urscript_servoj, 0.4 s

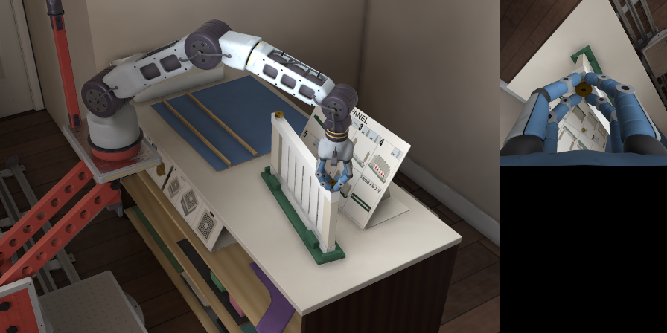R joints 57 52 57 0 71 162, 637 -606 268, 0 0 -100, -78 63 0, 4, tips 18 -11 146, 18 10 146, -18 10 146, -18 -11 146. Torso joints 494. Base. Camera -318 -1787 1404, 41 70 -58, 86 -51 0
servoj([0.9875, 0.9063, 0.9957, 0.0016, 1.2431, 2.8315])
rq_move(247)
set_thumb([0.018, -0.011, 0.146])
set_index([0.018, 0.010, 0.146])
set_middle([-0.018, 0.010, 0.146])
set_ring([-0.018, -0.011, 0.146])
set_torso([0.494])
set_base([0.000, 0.000, 0.0000])

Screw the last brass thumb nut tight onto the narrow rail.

servoj([0.9867, 0.8983, 0.9796, -0.0010, 1.2665, 2.1244])
rq_move(214)
set_thumb([0.019, -0.018, 0.146])
set_index([0.018, 0.018, 0.146])
set_middle([-0.018, 0.018, 0.146])
set_ring([-0.018, -0.019, 0.146])
